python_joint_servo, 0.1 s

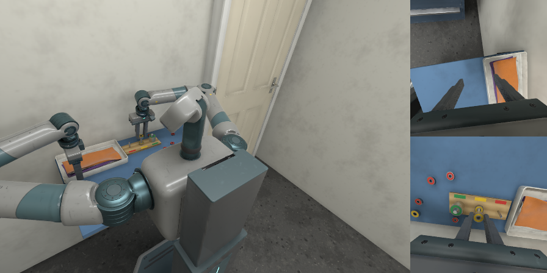R joints 99 27 -95 106 -93 85 -100, 609 -77 877, 17 0 -99, 0 100 0, 31. L joints 96 61 -82 137 92 -94 -14, 461 285 911, 17 0 -99, 99 1 17, 90. Torso joints 576. Base. Camera -339 334 1620, 59 -57 -57, -62 -77 14
right.servo_j([1.722, 0.463, -1.657, 1.850, -1.620, 1.483, -1.754])
right.gripper.move(0.031)
left.servo_j([1.684, 1.072, -1.439, 2.386, 1.605, -1.645, -0.252])
left.gripper.move(0.090)
torso.move(0.576)
base.move(0.000, 0.000, 0.000)

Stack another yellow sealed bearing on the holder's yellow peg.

right.servo_j([1.713, 0.462, -1.661, 1.850, -1.631, 1.477, -1.751])
right.gripper.move(0.025)
left.servo_j([1.684, 1.071, -1.439, 2.384, 1.605, -1.645, -0.253])
